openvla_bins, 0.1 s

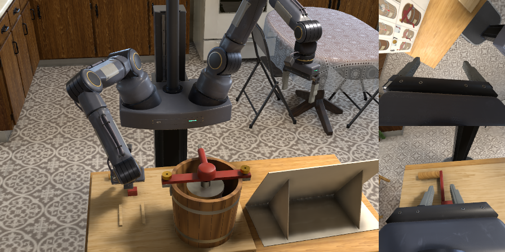R -221 190 1564, -13 23 97, 99 -7 15, 40. L 381 -118 1529, -2 85 53, -62 -43 66, 110. Base. Camera 1045, 2 -85 -53

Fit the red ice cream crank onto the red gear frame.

128 133 131 127 128 128 94 128 128 128 128 128 128 255 128 128 128
